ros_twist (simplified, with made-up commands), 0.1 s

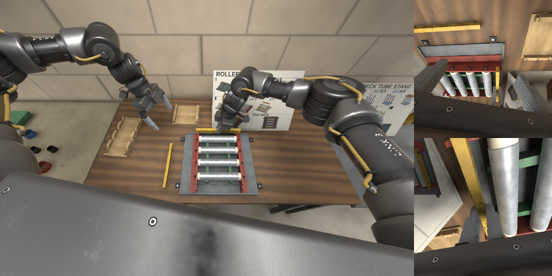R 548 35 77, -3 26 -97, -98 -17 -1, 12. L 481 265 202, -5 -34 -94, 99 -14 0, 110. Base. Head 10 57. Camera 120 13 663, 53 10 -84, 18 -98 0

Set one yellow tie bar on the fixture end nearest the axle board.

right_twist: {linear: {x: 0.000, y: 0.007, z: -0.016}, angular: {x: 0.00, y: 0.00, z: 0.00}}
right_gripper: {position: 0.000}
left_twist: {linear: {x: 0.000, y: 0.000, z: 0.000}, angular: {x: 0.00, y: 0.00, z: 0.00}}
left_gripper: {position: 0.110}
cmd_vel: {linear: {x: 0.000, y: 0.000}, angular: {z: 0.00}}
head: {pan: 0.00, tilt: 0.00}
